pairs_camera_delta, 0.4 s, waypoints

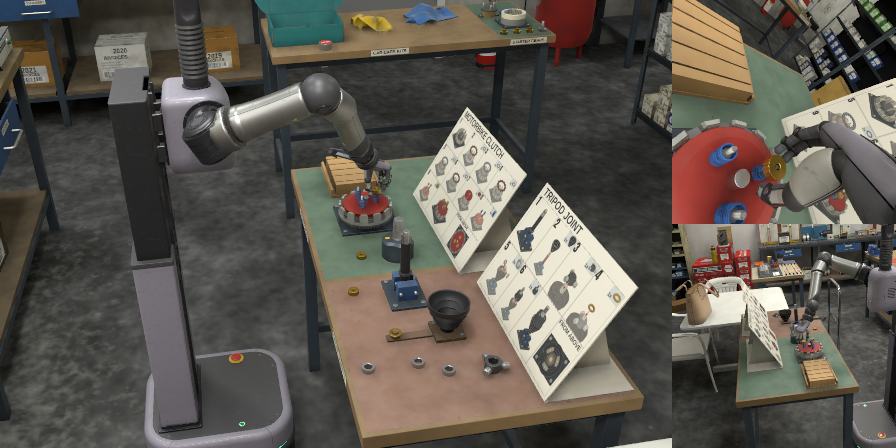R 111 -96 2144, 2 86 51, 69 -38 62, 36, tips 12 15 104, 20 63 105, 5 63 105, -8 34 55. Base. Camera 1123, -2 -86 -52

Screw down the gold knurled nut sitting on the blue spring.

position x=+0 y=-3 z=+0 rotation rx=-0.7 ry=-48.6 rz=-29.4 thumb thumb_x=+0 thumb_y=-1 thumb_z=+0 index index_x=+0 index_y=+1 index_z=+1 middle middle_x=+0 middle_y=+1 middle_z=+0 ring ring_x=+0 ring_y=+0 ring_z=+0 | base forward=+0 left=+0 turn_left=+0.0
